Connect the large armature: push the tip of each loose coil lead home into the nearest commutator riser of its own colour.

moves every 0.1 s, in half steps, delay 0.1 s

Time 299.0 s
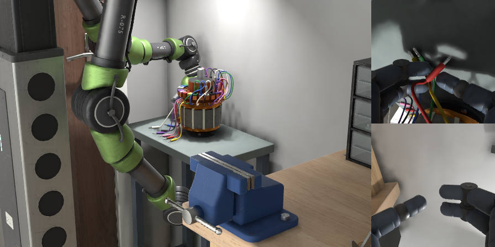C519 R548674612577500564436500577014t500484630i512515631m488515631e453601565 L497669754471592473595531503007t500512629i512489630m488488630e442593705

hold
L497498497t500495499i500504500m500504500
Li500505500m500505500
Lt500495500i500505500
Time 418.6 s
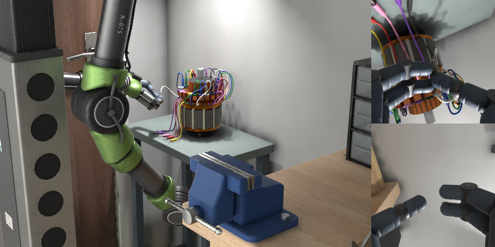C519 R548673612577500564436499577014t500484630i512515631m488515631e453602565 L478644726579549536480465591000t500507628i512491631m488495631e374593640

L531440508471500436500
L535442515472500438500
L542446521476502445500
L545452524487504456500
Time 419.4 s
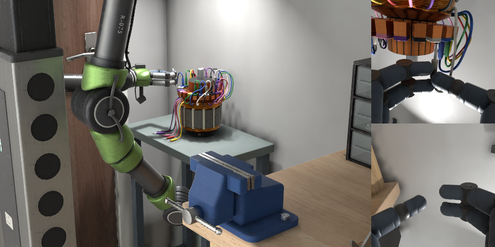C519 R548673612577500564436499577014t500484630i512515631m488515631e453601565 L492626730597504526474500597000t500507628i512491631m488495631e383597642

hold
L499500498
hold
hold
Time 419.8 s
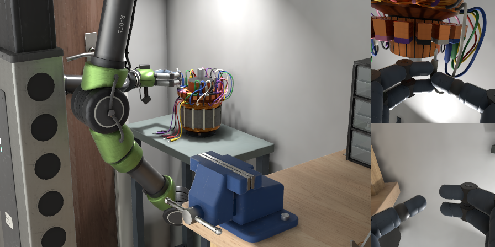C519 R548673612577500564436499577014t500484630i512515631m488515631e453601565 L495626729597502523477499597000t500507628i512491631m488495631e384598644

L501502502499498498500
L501506504499496498500
hold
hold
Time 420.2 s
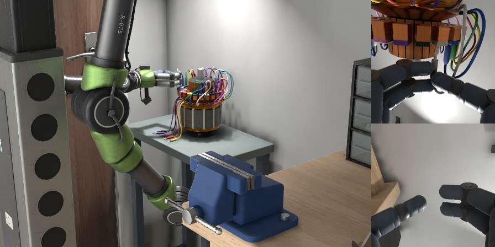C519 R548673612577500564436499577014t500484630i512515631m488515631e453602565 L495626729597501524476500597000t500507628i512491631m488495631e384598644

L500504500
L500508500
L500512500
L498512501
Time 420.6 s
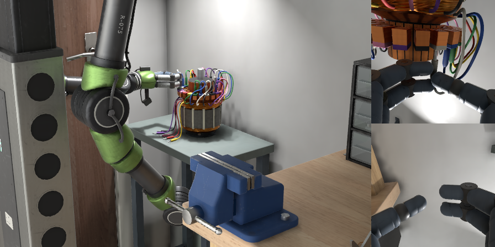C519 R548673612577500564436499577014t500484630i512515631m488515631e453602565 L495628730597501525475500597000t500507628i512491631m488495631e384598645

L498510501
Lt500487491i500513492m500511492
Lt500486489i500514491m500513491
Lt500484488i500516490m500514490
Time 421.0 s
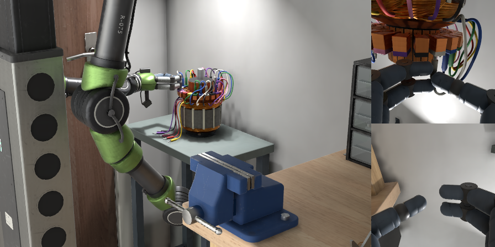C519 R548673612577500564436499577014t500484630i512515631m488515631e453601565 L495629730597501525475500597000t500507628i512491632m488495631e385599645

Lt500483487i500516489m500515489
Lt500481484i500519487m500517487
L497508499t500479482i500520486m500519486
L497514499t500479481i500521485m500519485
L497522499
L497526499
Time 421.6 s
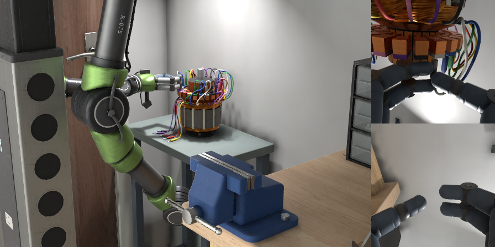C519 R548673612577500564436499577014t500484630i512515631m488515631e453601565 L495630730597501525475500597000t500507628i512491632m488495631e385599645

L497524499
hold
hold
hold
L497518499
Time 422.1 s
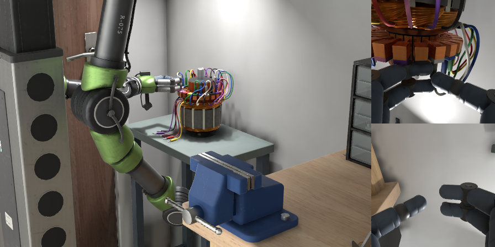C519 R548673612577500564436499577014t500484630i512515631m488515631e453601565 L495631730597500525475500597000t500507628i512491632m488495631e386599646

L497520499
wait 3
L497510499
L497500497m500518486
L495498498t500485487i500515489m500512490
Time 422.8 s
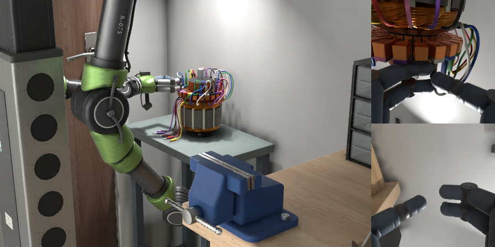C519 R548674612577500564436499577014t500484630i512515631m488515631e453602565 L495631730597500525475500597000t500507628i512491632m488495631e386599646

Lt500498496i500503495m500500496
L488498496502498499500t500508501i500495498m500491499
L478498491502494499500t500510502i500493499m500489500
L463494486502490499500t500510503i500492501m500490501
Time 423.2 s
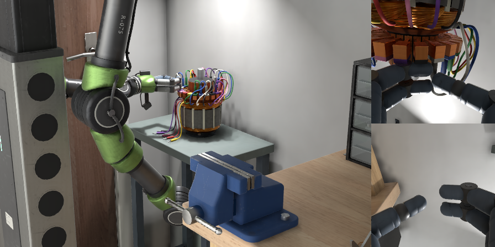C519 R548674612577500564436499577014t500484630i512515631m488515631e453602565 L495631730597501525475500597000t500507626i512491630m488493630e385599645

L460492484500488500500t500504502m500495501
L469492490i500499500m500499500
Li500501500m500501500
hold
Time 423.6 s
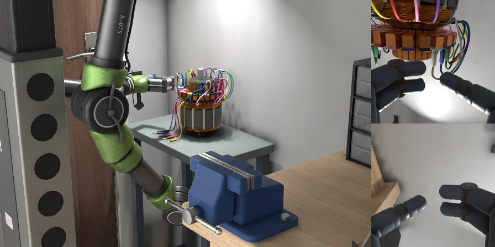C519 R548673612577500564436499577014t500484630i512515631m488515631e453601565 L488630728595501531469500595016t500516630i512484630m488484630e380596642

hold
hold
L499500498
L494506496506494511500
L485516495517488530500
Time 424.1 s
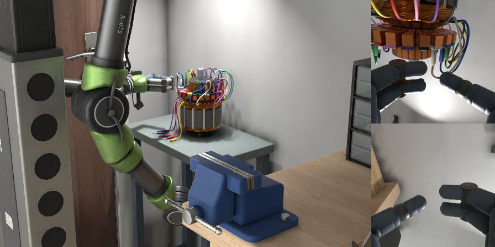C519 R548673612577500564436499577014t500484630i512515631m488515631e453601565 L488630728595501531469500595014t500516630i512485630m488485630e380596642

L476526493522482550500
L475532494518478562500
L478534497506478566500
L483536500494478568500
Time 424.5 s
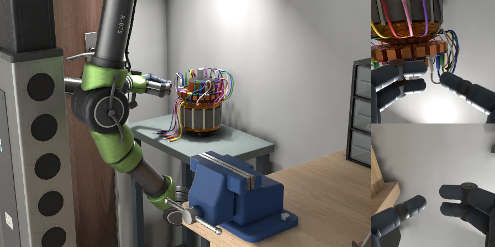C519 R548673612577500564436499577014t500484630i512515631m488515631e453601565 L485633727591515539464485592014t500516630i512485630m488485630e374594645

L488536502482482568500
L492534501473486569500
L496532501465492568500
L498530501459498565500
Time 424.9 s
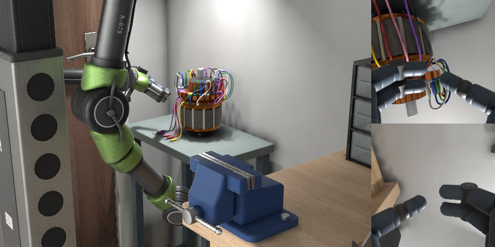C519 R548673612577500564436500577014t500484630i512515631m488515631e453601565 L482640728570554547461473588014t500516630i512485630m488485630e373596652

L499528504454504563500
L500528506451512560500
L501524508450518556500
L499524509448526550500
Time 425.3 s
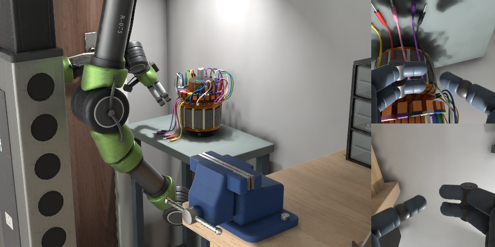C519 R548673612577500564436499577014t500484630i512515631m488515631e453601565 L481646728543585529470483594014t500516630i512485630m488485630e385601655

L499522509446530545500
L498522511444534539500
L498520511444538535500
L498520511443542531500
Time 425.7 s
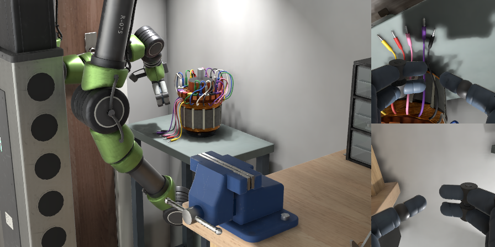C519 R548673612577500564436499577014t500484630i512515631m488515631e453601565 L480651729519598495488508599014t500516630i512485630m488485630e403605663

L497514510453536523500
hold
L496502501489508504500
hold
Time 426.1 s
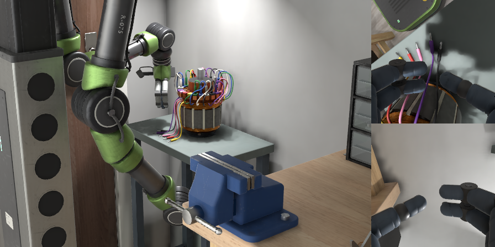C519 R548674612577500564436499577014t500484630i512515631m488515631e453601565 L480653730500594465505535594014t500516630i512485630m488485630e417605674

hold
hold
hold
hold
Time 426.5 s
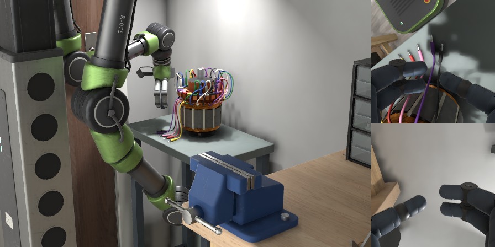C519 R548673612577500564436499577014t500484630i512515631m488515631e453601565 L479653730500593464505536593014t500516630i512485630m488485630e417605674

L500500500
hold
hold
L498518494504500499500t500498499i500501500m500501500
L497536491505500496500t500492496i500505498m500505498
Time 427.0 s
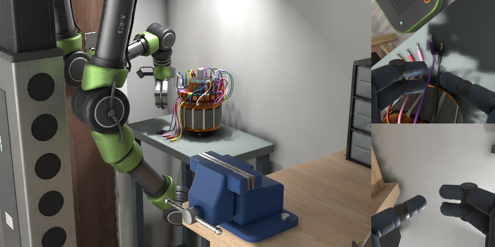C519 R548674612577500564436499577014t500484630i512515631m488515631e453602565 L480654730500593464505536593014t500516630i512485630m488485630e417605674

L495552487507500495500t500497498i500502499m500502499
L495554487508500493500t500492495i500506497m500506497
L495554487508500493500t500502502i500500501m500500501
L493550487508500493500
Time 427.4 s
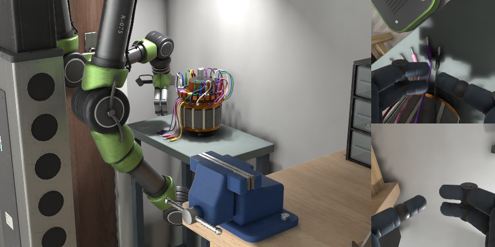C519 R548674612577500564436499577014t500484630i512515631m488515631e453602565 L479660729501594467506533594007t500511627i512488629m488488629e414605671

L495534491i500498502
hold
L499504498
hold
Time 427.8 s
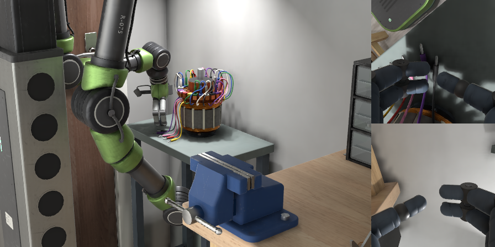C519 R548673612577500564436499577014t500484630i512515631m488515631e453601565 L479668727505595470507529595008t500513629i512488630m488488630e411605669

hold
L500510500500498500500
L500520500500496500500
L499524498
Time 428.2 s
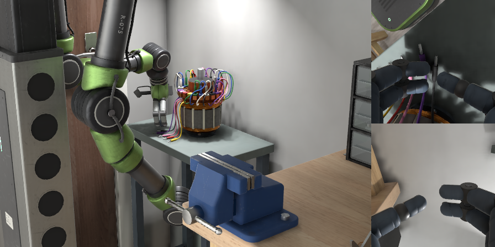C519 R548674612577500564436499577014t500484630i512515631m488515631e453601565 L479668727505595471507529595008t500513629i512488630m488488630e411605669

L499520498
hold
hold
hold
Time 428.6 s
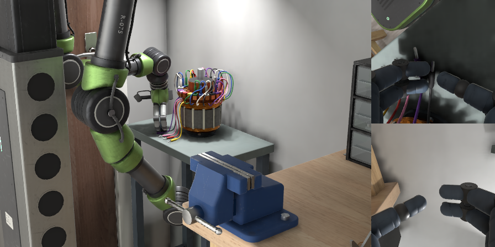C519 R548674612577500564436499577014t500484630i512515631m488515631e453601565 L479672727505595471506529595008t500513629i512488630m488488630e411605669

Lt500501500
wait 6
Lt500495500i500505500m500504500
hold
Li500505500m500505500
Lt500495500i500505500m500505500
Lt500499500i500501500m500500501
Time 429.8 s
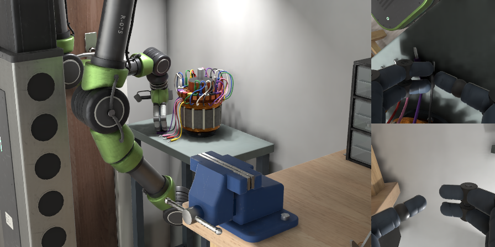C519 R548674612577500564436499577014t500484630i512515631m488515631e453602565 L479672727505595471506529596000t500509629i512492630m488492630e411605669

Lt500498499i500501499m500501499
Lt500498498i500502498m500502498
hold
Lt500497499m500503499
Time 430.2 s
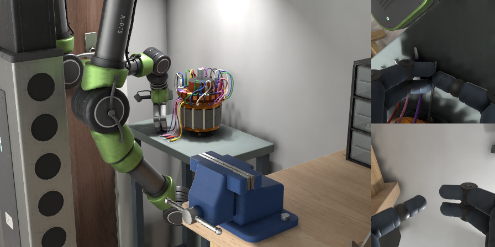C519 R548674612577500564436499577014t500484630i512515631m488515631e453601565 L479672727505595471506529596000t500507629i512494630m488493630e411605669

Li500501500
hold
L499498503500502500500i500502500
L495498510500506500500
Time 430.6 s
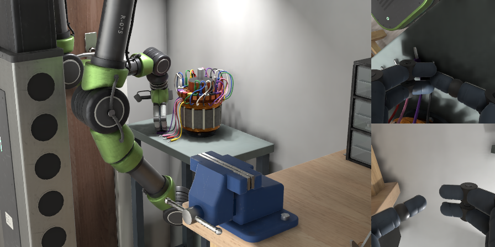C519 R548674612577500564436499577014t500484630i512515631m488515631e453602565 L479672727505595471506529596000t500505628i512495630m488495629e411605669

L496498518500508500500t500498499m500501500
L493500522500510500500
L493500524500512500500i500502499
L493498522500512500500
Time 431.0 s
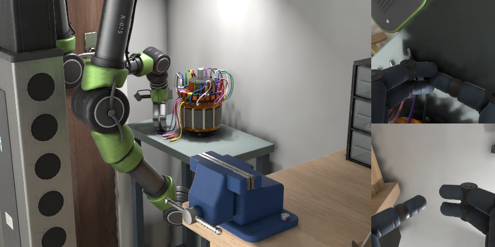C519 R548674612577500564436499577014t500484630i512515631m488515631e453602565 L478672729504595470509529595000t500505628i512496630m488495630e412605670

L495498523499512498500m500502499
L495498521502512499500
L496498518502510499500
Lt500499500i500501500m500501500
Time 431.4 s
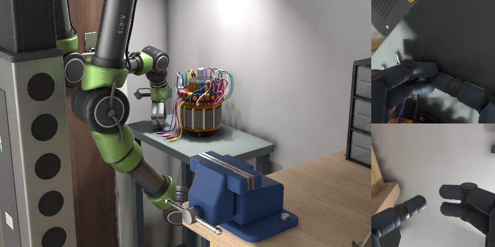C519 R548674612577500564436499577014t500484630i512515631m488515631e453601565 L478672733502595470517529594000t500505628i512496630m488495630e414605672

hold
hold
L497500499
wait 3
L501484496497498497500
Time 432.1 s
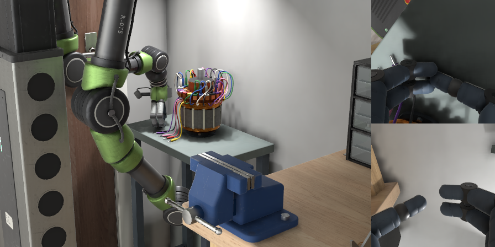C519 R548674612577500564436499577014t500484630i512515631m488515631e453602565 L477672735501596470519529594000t500505629i512496630m488495630e414605672

L501472491495496491500t500501500i500499500m500499500
L503472480491492480500t500505500i500495500m500495500
L506484468486488471500t500508500i500492500m500493500
L507494461483486464500t500507501
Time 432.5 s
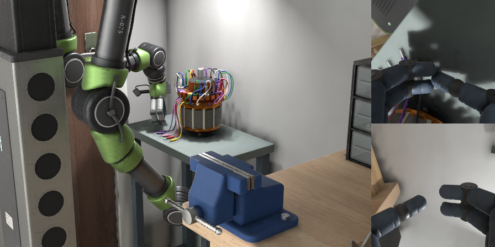C519 R548674612577500564436499577014t500484630i512515631m488515631e453601565 L478669733509594467518531593000t500508629i512493630m488493630e413605671

L508496463483484464500m500496501
L503498473488488472500
L502498487493494486500
hold
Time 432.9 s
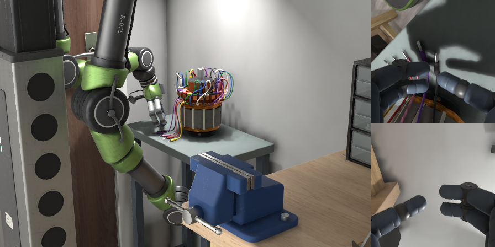C519 R548673612577500564436499577014t500484630i512515631m488515631e453602565 L479668727529587460517536592009t500513630i512488630m488488631e408605665

hold
hold
L502508499500496500500
L506516498500494500500
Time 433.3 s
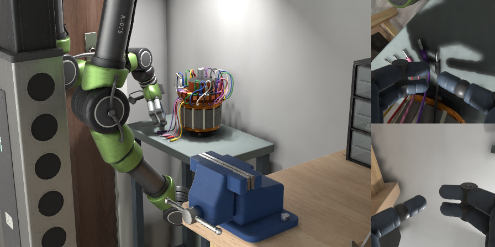C519 R548674612577500564436499577014t500484630i512515631m488515631e453602565 L480668727530586460517537591009t500514630i512488630m488488631e408605665

L508522497
L508518499
L504512499500498500500
hold
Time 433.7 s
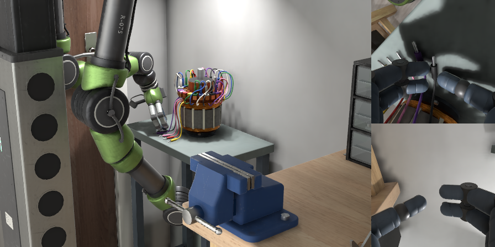C519 R548674612577500564436499577014t500484630i512515631m488515631e453602565 L481671727531586460515537592009t500514630i512488630m488488631e408605665

hold
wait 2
L500502500500502500500
L500502506500508500500
L503502514500514500500
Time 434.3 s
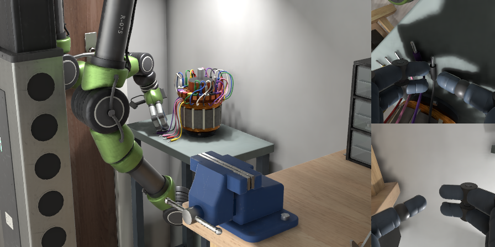C519 R548674612577500564436499577014t500484630i512515631m488515631e453601565 L481672727531587461514537592009t500513629i512488630m488488631e408605665

L503500520500518500500
L504500524500520500500t500502501
L504500522500522500500
L504500522500522500500t500503501
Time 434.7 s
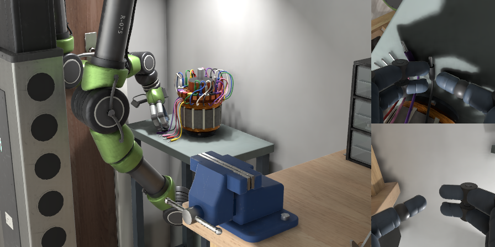C519 R548674612577500564436499577014t500484630i512515631m488515631e453602565 L482672730527586458523537590008t500512629i512488630m488488631e411605669

L503500520500522500500
L503500520500520500500
L503500514t500503502
hold
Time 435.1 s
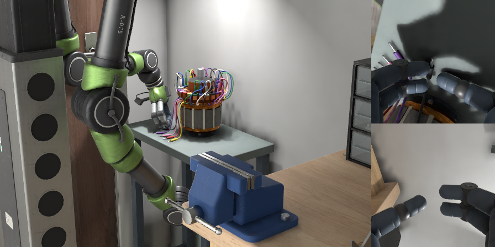C519 R548673612577500564436499577014t500484630i512515631m488515631e453601565 L482672733521586454534537586008t500513629i512488630m488488631e415605674

L500500500500502500500t500503502
hold
hold
Lt500504502
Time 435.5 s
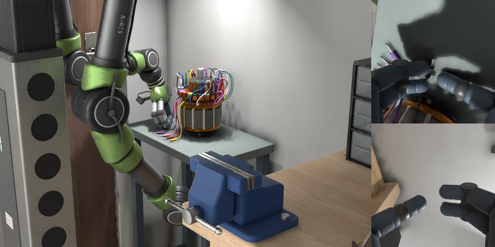C519 R548674612577500564436499577014t500484630i512515631m488515631e453601565 L482672734520587454537537585009t500513629i512488630m488488631e416605675

hold
hold
hold
L499500498506512504500
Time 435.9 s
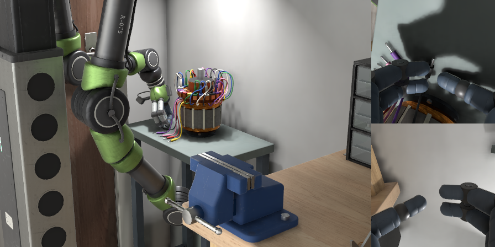C519 R548673612577500564436499577014t500484630i512515631m488515631e453601565 L482672734520587454537537585009t500513629i512488630m488488631e416605675

L501500496512522511500
L502500493521528516500t500503502
L504500492525526517500
L505500490529524515500t500503502
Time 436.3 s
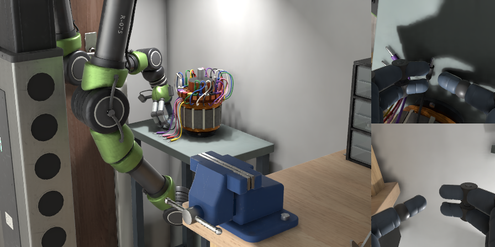C519 R548673612577500564436499577014t500484630i512515631m488515631e453602565 L482672734511590458544534583010t500514629i512488630m488488631e416605675

L504500488531520515500t500502502
L506502487533516516500
L506504487533512516500
L505504490524506513500
